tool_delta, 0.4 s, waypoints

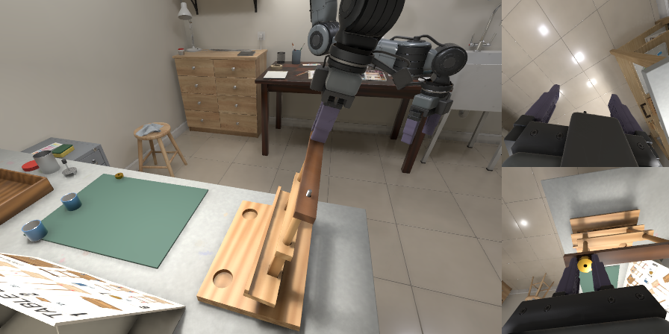R 128 213 437, -22 97 7, -24 2 -97, 25. L 488 345 659, 0 100 0, -87 0 -49, 94. Base. Camera 513, -2 56 83, 100 4 0

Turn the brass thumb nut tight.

R500499500500500602493 L500500500 B500500500
